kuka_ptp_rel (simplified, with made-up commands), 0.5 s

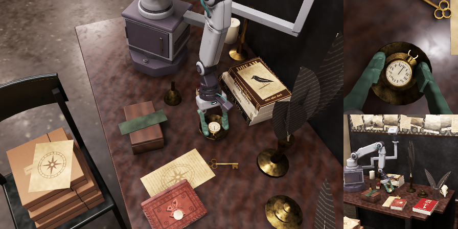R joints -56 62 124 1 -32 -168, 234 342 26, 25 35 -91, 69 -72 -9, 51. Camera 776 460 836, -52 -27 -81, -46 89 0

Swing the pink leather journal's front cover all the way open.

PTP_REL {A1 1.95, A2 -7.50, A3 2.19, A4 -3.87, A5 3.89, A6 1.57}
GRIP(54.3)
